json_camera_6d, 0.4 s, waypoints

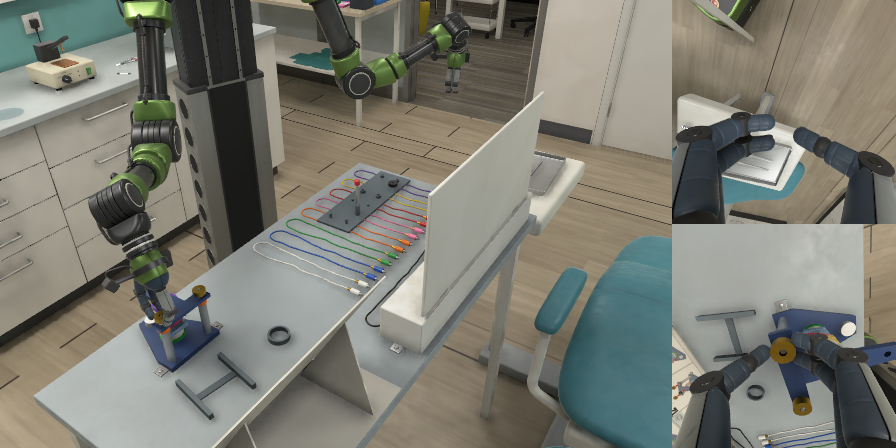R -343 177 1149, 2 83 56, -69 -39 61, 23, tips 0 -23 144, 12 17 146, -12 17 146. L 394 -445 1963, 3 84 55, 34 -52 78, 17, tips 0 18 130, 12 -17 131, -12 -16 130. Base. Camera 909, -3 -83 -55
{"right": {"position": [-0.343, 0.177, 1.149], "rotation": [-0.722, 0.399, -0.566, -0.692, -0.388, 0.609], "gripper": 0.023, "thumb": [0.000, -0.023, 0.144], "index": [0.012, 0.017, 0.146], "middle": [-0.012, 0.017, 0.146]}, "left": {"position": [0.394, -0.445, 1.963], "rotation": [-0.939, -0.164, 0.302, 0.342, -0.524, 0.780], "gripper": 0.017, "thumb": [0.000, 0.018, 0.130], "index": [0.012, -0.017, 0.131], "middle": [-0.012, -0.016, 0.130]}, "base": [0.000, 0.000, 0.000]}

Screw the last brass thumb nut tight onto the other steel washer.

{"right": {"position": [-0.343, 0.178, 1.149], "rotation": [0.189, 0.539, -0.821, -0.982, 0.127, -0.142], "gripper": 0.022, "thumb": [0.000, -0.022, 0.146], "index": [0.012, 0.018, 0.147], "middle": [-0.012, 0.016, 0.147]}, "left": {"position": [0.394, -0.445, 1.963], "rotation": [-0.939, -0.164, 0.301, 0.342, -0.524, 0.780], "gripper": 0.017, "thumb": [0.000, 0.017, 0.130], "index": [0.012, -0.018, 0.131], "middle": [-0.012, -0.016, 0.130]}, "base": [0.000, 0.000, 0.001]}
